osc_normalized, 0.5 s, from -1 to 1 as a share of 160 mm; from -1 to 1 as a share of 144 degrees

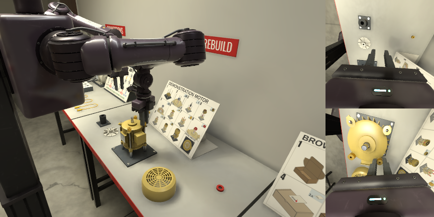R 396 -83 178, 0 0 -100, 98 18 0, 17. L 476 243 242, 0 0 -100, 100 -10 0, 26. Base. Camera -110 -711 635, 64 64 -43, 71 -70 2

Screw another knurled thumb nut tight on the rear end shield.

[0.000, 0.000, 0.000, 0.000, -0.001, -0.442, 1.00, 0.000, 0.000, 0.000, 0.000, 0.000, 0.000, 0.53, 0.000, 0.000, 0.000]
